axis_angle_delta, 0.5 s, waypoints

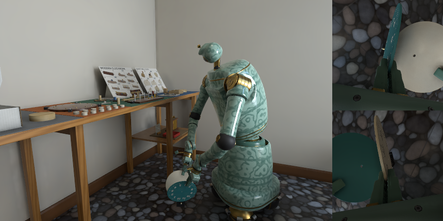R 427 -64 287, 33 33 -88, 0 -94 -35, 3. L 425 75 283, 34 -33 -88, 1 -94 35, 3. Base. Camera 693 1308 983, -11 -98 -17, -99 11 -2

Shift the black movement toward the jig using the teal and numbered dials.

right position: -0.6 0.3 8.3; rotation: 0.98 -0.09 0.18 1.6; gripper: 0.0
left position: -0.6 0.0 8.2; rotation: -0.97 0.04 -0.22 1.6; gripper: 0.0
base: 0.0 0.0 0.0
